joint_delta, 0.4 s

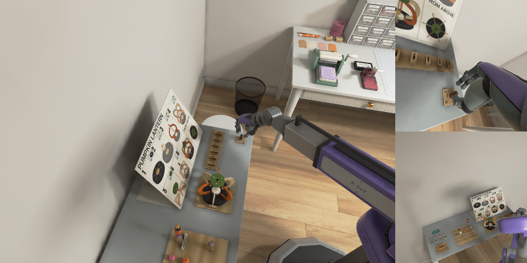R joints 61 77 128 7 -41 -11, 412 -601 62, 0 0 -100, 59 -81 0, 24, tips 15 28 122, 24 67 123, 6 67 123, -9 32 79, -18 32 70. Torso joints 700. Base. Camera 683 185 1070, -5 -62 -78, -100 7 1

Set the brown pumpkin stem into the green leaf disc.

R502499502496503502501t500500500i500500500m499500500r500499499l501500501 B500500500
